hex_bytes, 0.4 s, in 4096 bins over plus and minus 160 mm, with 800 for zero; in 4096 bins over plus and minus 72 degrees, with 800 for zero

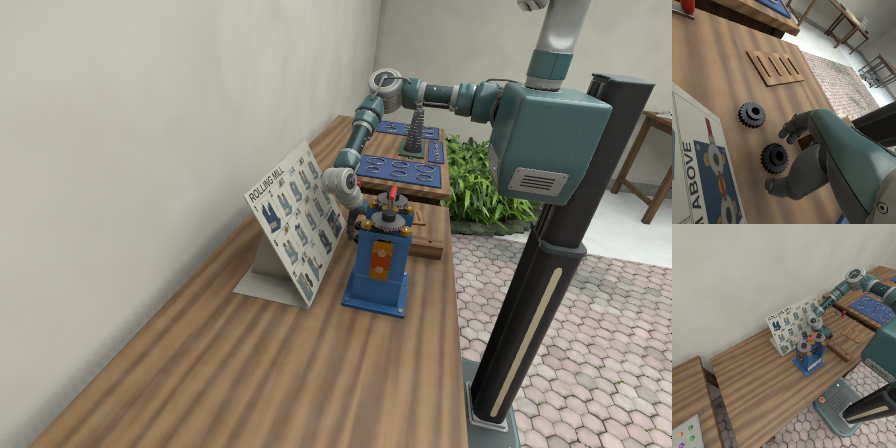R 123 574 969, 0 100 2, 87 -1 49, 58, tips 15 10 125, 24 83 126, 6 83 125, -10 40 66, -21 39 59. Base. Camera 1362, 4 49 87, 100 -8 0

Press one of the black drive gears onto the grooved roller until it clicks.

8048038818008008006D17FE8158058017DF8038027E0801800800800800800800800800800
